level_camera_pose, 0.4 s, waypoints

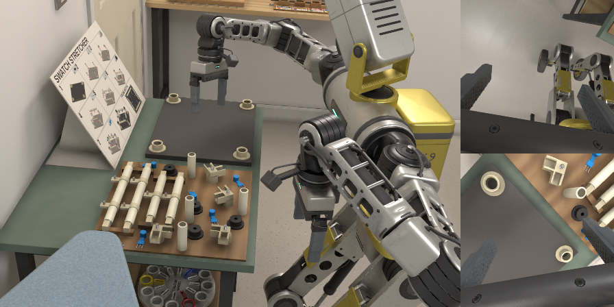R -19 750 1440, 1 97 -23, -56 -19 -81, 110. L 176 697 850, 0 100 0, -11 0 99, 110. Base. Camera 920, 3 53 85, 100 -5 0
R495688610501597477444481419110 L544674462500600500489500599110 B500500500

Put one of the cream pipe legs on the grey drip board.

R492686598500600500460500408110 L544674463500600500489500599110
